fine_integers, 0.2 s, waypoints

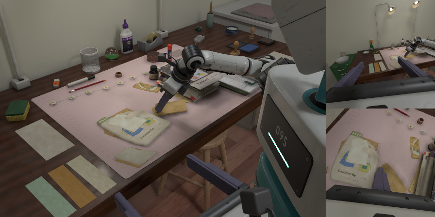R 343 -521 30, 40 -25 -88, -53 -85 0, 0. L 384 87 289, 48 -85 -20, -86 -50 6, 128. Camera 407 445 670, -7 -83 -55, -100 8 0
34322,-52098,3034,28077,-8069,6978,0,38394,8652,28915,17753,-9679,13962,12800

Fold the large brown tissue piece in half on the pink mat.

34365,-52231,1682,28088,-8072,7039,3,38403,8655,28910,17748,-9677,13961,12800
